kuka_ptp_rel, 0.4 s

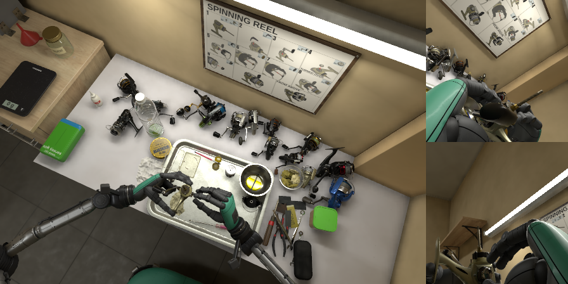R joints 97 42 -123 97 77 65 40, 516 9 222, 9 100 -3, 50 -2 86, 19, tips 15 30 124, 24 64 126, 6 64 125, -10 40 66, -21 39 60. L joints 40 61 -43 116 139 -17 17, 502 60 232, -10 -99 0, -99 10 6, 84, tips 15 5 125, 23 -91 126, 6 -97 126, -10 -43 56, -22 -42 51. Torso joints 199. Base. Camera 399 -78 1039, 34 12 -93, 35 -94 0

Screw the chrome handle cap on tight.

R: PTP_REL {A1 -0.46, A2 -8.52, A3 -0.08, A4 -18.77, A5 -18.43, A6 16.81, A7 -15.21}
R: GRIP(19.3)
L: PTP_REL {A1 -0.13, A2 -0.06, A3 0.10, A4 -0.09, A5 0.06, A6 -0.09, A7 -0.12}
L: GRIP(69.3)
